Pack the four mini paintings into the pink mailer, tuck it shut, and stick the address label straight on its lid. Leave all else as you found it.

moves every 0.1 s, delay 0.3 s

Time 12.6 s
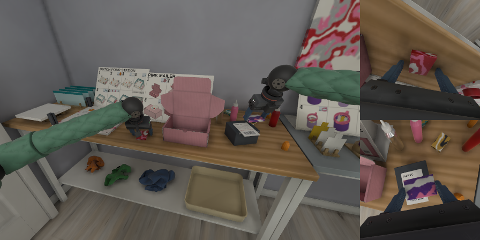C529 R579578402495591542599500513075e670530285 L448610417499589545400500498081e341589331

R439496501500509501500e458490543
R440500504500508500500e454491543
R443506508501508500500e452495542
R444511512501508500500e449500543
R449519516501508500500e450507541
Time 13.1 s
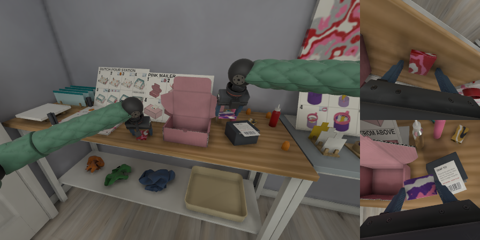C529 R546574401501591542600500497075e652520304 L448611417499589545400500498081e342589331

R453527519501508501500e450513539
R461536521502508501500e453519535
R468541521502508500500
R479539517501505500500
R488533512
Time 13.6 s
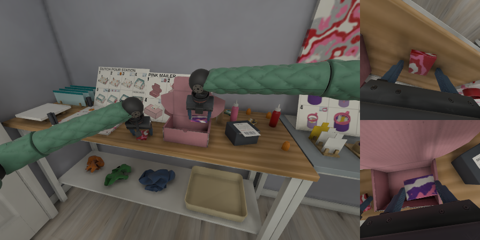C529 R518585409508591542598500482075e627520324 L449611417499589545400500498081e342589331

R495525507e487519511
R497519504e490514508
R498517502
R499516501
R500510500
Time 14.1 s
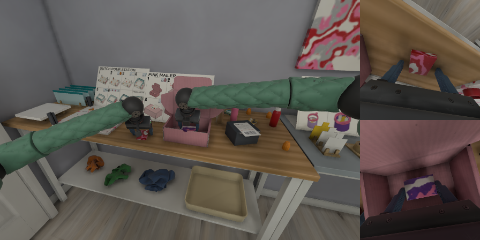C529 R510603417511590542597500476075e614529334 L449610416499589545400500498081e342589331

hold
hold
R501498499500501500500
R501498499
hold
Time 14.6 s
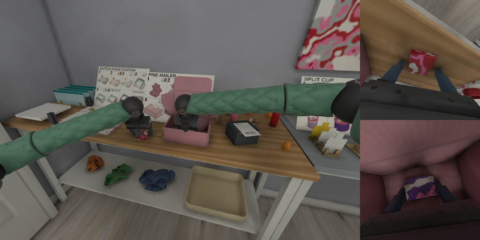C529 R509609418510590542597500476075e612533336 L449610416499589545400500498081e342589331

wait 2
L501498498
R502497498
hold
R501498499 L501497499
hold
L501498499
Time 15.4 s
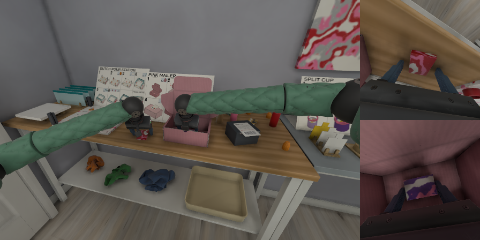C529 R509609418511590542597500475075e612533336 L449610416499589545400500498081e342589331

R500498499500500500527 L501499499500500500460
L501498499500500500460
L500498499500500500460
L500498499500500500460
L501498499500500500460
L501498499500500500490
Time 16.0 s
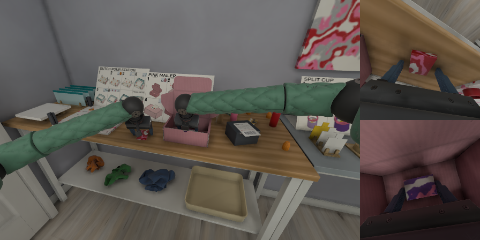C529 R509609418511590542597500475081e612533336 L449610416499589545400500498073e343589331

R502492498 L501498498501500500490
R503479496 L500498498501500500490
R505463493500497500500e505485494 L503491498
R507452490499493500500e510480490 L507478497
R511444489499489500500e515479487 L516464497500502500500
